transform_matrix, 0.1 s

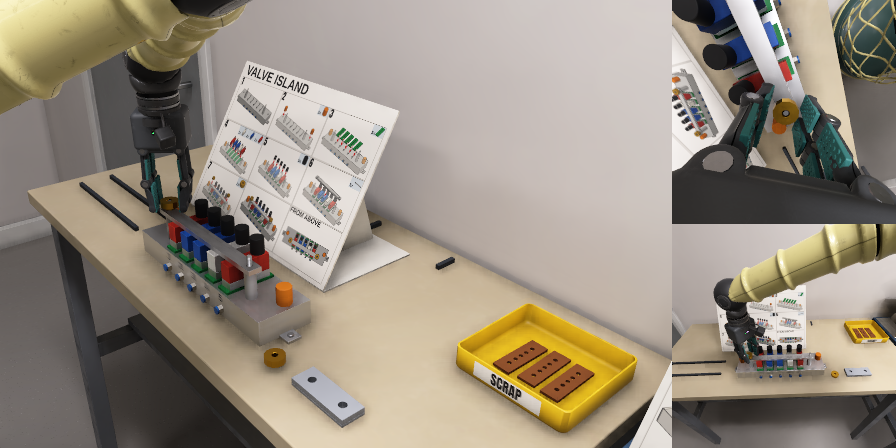R 582 -173 117, 1 0 -100, -68 73 0, 35. Camera 17 -1045 570, 66 60 -45, 67 -74 0
matrix: -0.732 -0.681 0.007 0.582 -0.681 0.732 0.001 -0.173 -0.006 -0.004 -1.000 0.117; gripper: 0.035

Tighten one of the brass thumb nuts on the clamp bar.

matrix: -0.702 -0.712 0.006 0.581 -0.712 0.702 0.002 -0.172 -0.006 -0.003 -1.000 0.117
